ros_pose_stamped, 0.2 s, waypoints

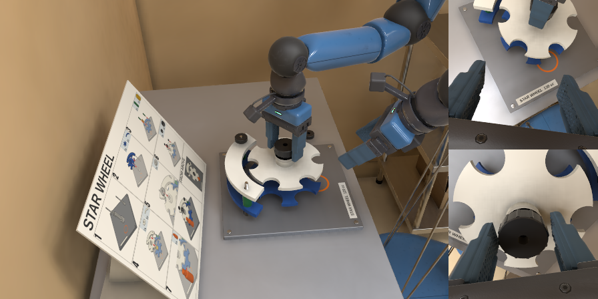R 525 21 980, 0 0 -100, 67 -74 0, 58. L 410 133 1064, 52 -37 -77, -59 -81 -2, 80. Base. Camera 656 755 1611, 0 -76 -65, -100 5 -7
right_pose: {position: {x: 0.5255, y: 0.0206, z: 0.9801}, orientation: {x: 0.933, y: 0.359, z: 0.001, w: 0.000}}
right_gripper: {position: 0.0582}
left_pose: {position: {x: 0.4096, y: 0.1330, z: 1.0637}, orientation: {x: 0.893, y: -0.295, z: 0.325, w: 0.097}}
left_gripper: {position: 0.0799}
base: {forward: 0.0000, left: 0.0000, turn_left: 0.000}

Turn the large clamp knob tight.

right_pose: {position: {x: 0.5258, y: 0.0206, z: 0.9808}, orientation: {x: 0.939, y: 0.344, z: -0.003, w: 0.000}}
right_gripper: {position: 0.0615}
left_pose: {position: {x: 0.4098, y: 0.1329, z: 1.0631}, orientation: {x: 0.893, y: -0.295, z: 0.325, w: 0.098}}
base: {forward: -0.0001, left: 0.0000, turn_left: 0.000}
